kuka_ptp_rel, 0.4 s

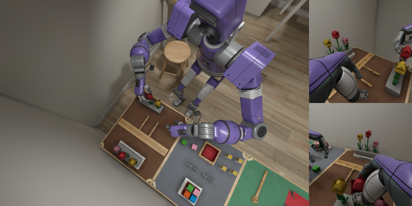R joints 50 43 -22 127 62 -75 40, 437 -86 174, -17 49 -86, 95 32 -1, 26, tips 15 24 124, 23 65 125, 6 66 125, -10 42 57. L joints 50 52 -23 123 71 -67 32, 446 124 167, -18 -47 -87, -93 36 0, 18, tips 15 -24 125, 15 -70 126, 7 -44 75, -10 -41 66. Torso joints 424. Base. Camera 601 190 998, -19 -26 -95, -74 67 -4

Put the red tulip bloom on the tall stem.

R: PTP_REL {A1 -0.08, A2 0.00, A3 -0.01, A4 -0.03, A5 -0.05, A6 0.08, A7 -0.05}
R: GRIP(30.8)
R: SET_thumb({thumb_x -0.3, thumb_y -8.8, thumb_z 1.0})
R: SET_index({index_x 0.7, index_y 6.0, index_z 1.0})
R: SET_middle({middle_x 0.2, middle_y 6.1, middle_z 1.8})
L: GRIP(18.0)
